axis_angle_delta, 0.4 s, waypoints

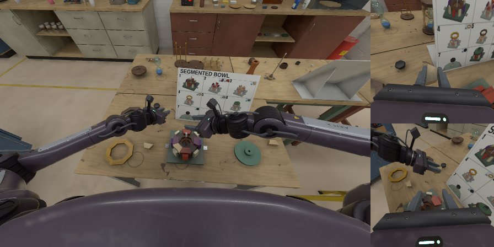R 431 -26 197, 46 67 -58, 83 -56 0, 51. L 562 109 117, 72 -41 -56, -49 -87 0, 26. Base. Head 0 56. Camera 126 0 643, 56 0 -83, 0 -100 0

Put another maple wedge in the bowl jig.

right position: 4.4 -13.0 -1.8; rotation: -0.09 0.04 0.99 13.3
left position: -10.9 -5.9 2.2; rotation: 0.01 0.00 -1.00 18.9; gripper: 0.1
base: 0.0 0.0 0.0
head: -0.1 0.0
